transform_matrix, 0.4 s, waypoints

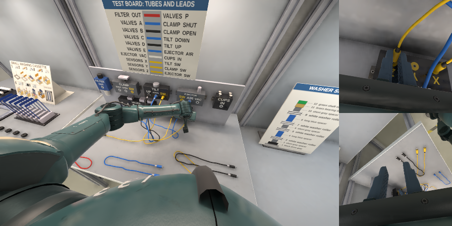R 256 -437 283, 20 34 -92, -88 47 -1, 28. L 588 47 67, 52 -1 -85, 1 100 -1, 11. Base. Head 15 45. Camera 102 21 590, 69 18 -70, 26 -97 0
right matrix: -0.432 -0.880 0.197 0.256 -0.811 0.475 0.341 -0.437 -0.394 -0.013 -0.919 0.283; gripper: 0.028
left matrix: -0.855 0.013 0.519 0.588 0.008 1.000 -0.013 0.047 -0.519 -0.007 -0.855 0.067; gripper: 0.011
base: 0.000 0.000 0.000
head: 0.262 0.785

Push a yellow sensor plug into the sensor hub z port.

right matrix: -0.437 -0.880 0.188 0.261 -0.812 0.476 0.338 -0.437 -0.387 -0.005 -0.922 0.281
left matrix: -0.845 0.002 0.534 0.588 -0.002 1.000 -0.007 0.048 -0.534 -0.007 -0.845 0.067; gripper: 0.026
